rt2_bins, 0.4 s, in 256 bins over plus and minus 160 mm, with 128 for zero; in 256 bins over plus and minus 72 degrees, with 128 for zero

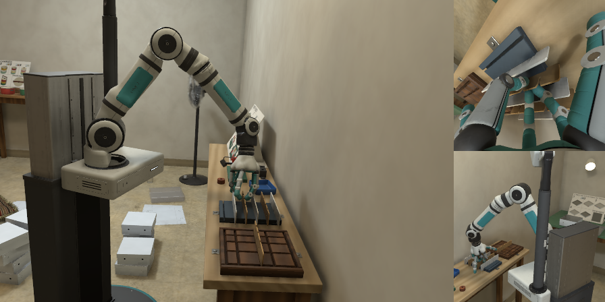R 504 189 54, 12 -30 -95, 93 36 0, 12, tips 0 -14 146, 112 -36 129, 8 11 146, -8 11 146, -112 -36 129. Base. Camera 798 -960 551, -30 92 -27, 94 33 7

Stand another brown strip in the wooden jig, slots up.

0 128 128 127 128 128 128 238 128 130 128 128 128 128 127 126 127 130 126 127 128 128 128 128 128 128
